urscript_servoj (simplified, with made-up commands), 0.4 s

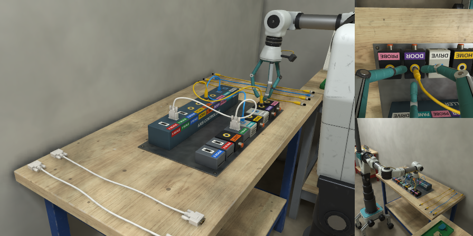R joints 112 97 -112 92 -90 86 116, 387 -569 87, 4 5 -100, 49 87 7, 33, tips 0 -23 200, 20 12 199, -20 11 200. Torso joints 371. Base. Camera -21 609 532, 53 -74 -41, -82 -58 0
servoj([1.9531, 1.6893, -1.9616, 1.6131, -1.5646, 1.4956, 2.0190])
rq_move(207)
set_thumb([0.000, -0.023, 0.200])
set_index([0.020, 0.012, 0.199])
set_middle([-0.020, 0.011, 0.200])
set_torso([0.371])
set_base([0.000, 0.000, 0.0000])

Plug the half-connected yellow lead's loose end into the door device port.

servoj([1.9508, 1.6527, -1.9432, 1.6272, -1.6056, 1.5466, 2.0687])
